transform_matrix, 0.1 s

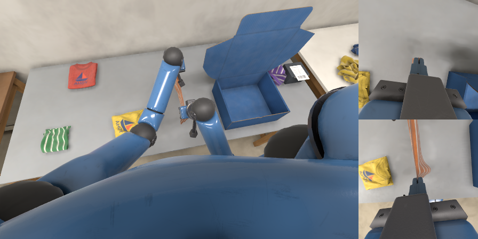R 379 -103 985, 43 12 -89, 2 -99 -12, 2. L 624 -99 983, 45 -9 -89, -2 -100 9, 2. Base. Camera 88 -12 1594, 39 -8 -92, -20 -98 0
right matrix: 0.902 0.017 0.431 0.379 -0.036 -0.993 0.115 -0.103 0.430 -0.119 -0.895 0.985; gripper: 0.002
left matrix: 0.891 -0.025 0.453 0.624 0.020 -0.995 -0.093 -0.099 0.453 0.092 -0.887 0.983; gripper: 0.002
base: 0.000 0.000 0.000

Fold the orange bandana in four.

right matrix: 0.902 0.019 0.431 0.380 -0.034 -0.993 0.115 -0.103 0.430 -0.119 -0.895 0.986; gripper: 0.003
left matrix: 0.887 -0.025 0.461 0.627 0.021 -0.995 -0.095 -0.099 0.461 0.094 -0.883 0.984; gripper: 0.004
